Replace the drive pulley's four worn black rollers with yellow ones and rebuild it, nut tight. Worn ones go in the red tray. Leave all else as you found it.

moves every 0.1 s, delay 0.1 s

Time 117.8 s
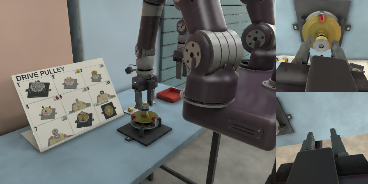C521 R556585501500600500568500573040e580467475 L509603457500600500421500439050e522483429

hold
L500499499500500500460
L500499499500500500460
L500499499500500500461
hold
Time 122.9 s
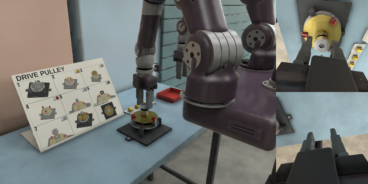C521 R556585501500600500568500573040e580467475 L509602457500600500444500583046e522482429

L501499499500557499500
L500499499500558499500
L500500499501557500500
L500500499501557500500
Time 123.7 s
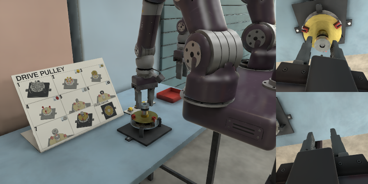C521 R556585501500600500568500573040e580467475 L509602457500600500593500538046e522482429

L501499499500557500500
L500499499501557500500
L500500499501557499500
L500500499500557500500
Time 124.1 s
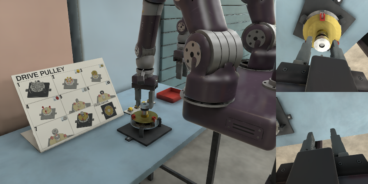C521 R556585501500600500568500573040e580467475 L509602457501600500582500443046e522482429

L500499499500554500460
L501499499500533500460
L501499499500510500460
L501499499500501500490
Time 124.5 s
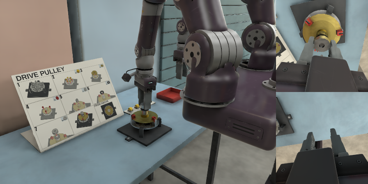C521 R556585501500600500568500573040e580467475 L509602457500600500542500409037e522483429

L501499499500496500490
L501499499500475500490
L501499499500453500500
L501499499500444500500
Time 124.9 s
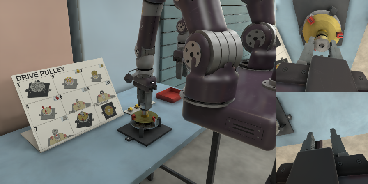C521 R556585501500600500568500573040e580467475 L509602457500600500565500424037e522482429

L500499499500442501500
L500499499499442501500
L500498499500443500500
L500498499500443500500
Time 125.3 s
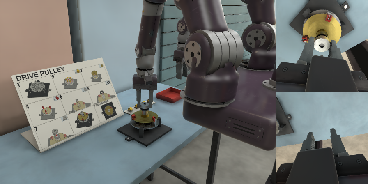C521 R556585501500600500568500573040e580467475 L509602457500600499600500503037e522482429

L500498499500443500500
L499498499500443500500
L499498499500443501500
L499498499500442501500
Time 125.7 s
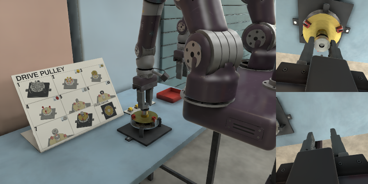C521 R556585501500600500568500573040e580467475 L509602457501600500561500579037e522482429

L499497499500443501500
L499497499499443501500
L498497498499442500500
L498497498499443501500
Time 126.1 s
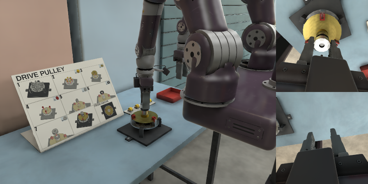C521 R556585501500600500568500573040e580467475 L509602458501600500466500594037e522482429

L498497498499443501500
L499497497499443500500
L499497497499442500500
L499496497499442500500
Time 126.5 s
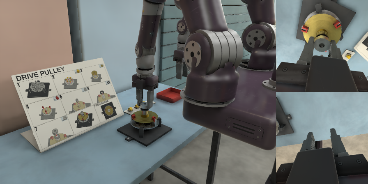C521 R556585501500600500568500573040e580467475 L509602458500600500410500544037e522482429

L499496497499446500500
L500496497499468500500
L500496497499489500500
hold
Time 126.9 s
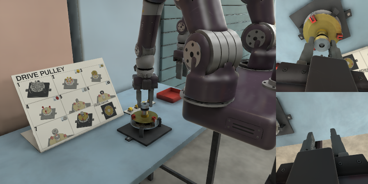C521 R556585501500600500568500573040e580467475 L509602458500600501402500482037e522482429

hold
L500497497499501500510
L500497497499501500509
hold
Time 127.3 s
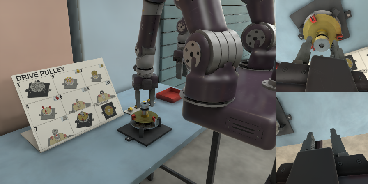C521 R556585501500600500568500573040e580467475 L509601457500600500402500482046e522482429

hold
L500499500500504500500
L500499499501525500500
L500499499501547500500
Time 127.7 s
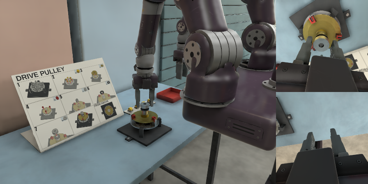C521 R556585501500600500568500573040e580467475 L509601457500600500400500499046e522482428

L501500499500555500500
L501500499500557500500
L500500499500557499500
L500499499500558499500
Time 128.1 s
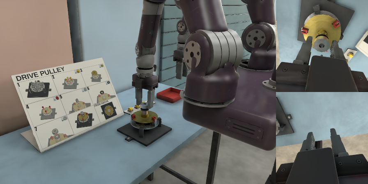C521 R556585501500600500568500573040e580467475 L509601457500600500427500568046e523482429

L501499499501558500500
L501499499501557500500
L500500498500557500500
L500500499500558500500
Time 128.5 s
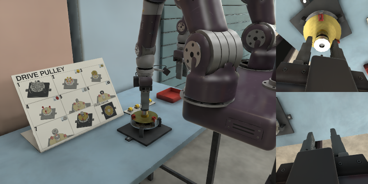C521 R556585501500600500568500573040e580467475 L509601457500600500507500600046e523482428

L500499499500557499500
L500499499500557499500
L500500499501558500500
L501500499501558500500
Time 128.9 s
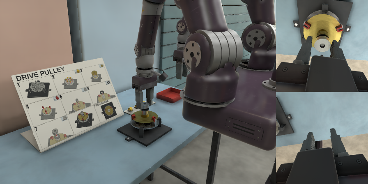C521 R556585501500600500568500573040e580467475 L509602457501600500581500558046e522482428

L501499499500557500500
L500499499500557500500
L500500499500558500500
L500500499501558500500
